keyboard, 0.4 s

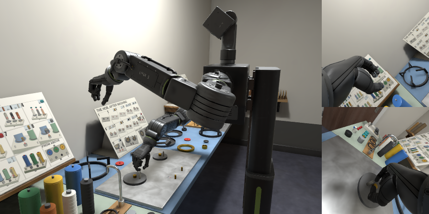R -87 499 980, -9 100 -1, -65 -7 -76, 6, tips 15 26 90, 15 53 91, 5 36 63, -8 34 55, -18 33 50. L -213 155 835, -28 94 20, 76 35 -55, 22, tips 13 -22 104, 20 -56 105, 5 -56 105, -8 -34 55, -18 -33 50. Base. Camera 555, 0 21 98, 100 0 0

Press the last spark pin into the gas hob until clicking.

R> d3 r1 w1 x1 L> x1
